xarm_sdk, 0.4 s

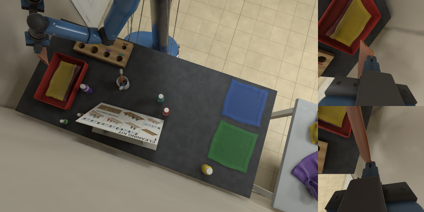R 598 -63 284, 53 -9 -84, 83 -15 54, 5. L 632 134 286, 53 -9 -84, 83 -15 54, 5. Base. Camera 235 803 1188, -7 -16 -98, -92 40 0
right.set_servo_cartesian([597.7, -62.9, 284.4, 147.4, -0.2, 79.8])
right.set_gripper_position(41)
left.set_servo_cartesian([632.3, 134.1, 286.3, 147.2, -0.2, 79.9])
left.set_gripper_position(42)
base.move(0.0, 0.0, 0.0)

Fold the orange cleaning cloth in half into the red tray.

right.set_servo_cartesian([596.2, -61.0, 285.4, 147.2, -0.1, 79.6])
right.set_gripper_position(0)
left.set_servo_cartesian([631.0, 136.1, 286.9, 147.1, -0.2, 79.8])
left.set_gripper_position(0)
base.move(0.0, 0.1, 0.0)
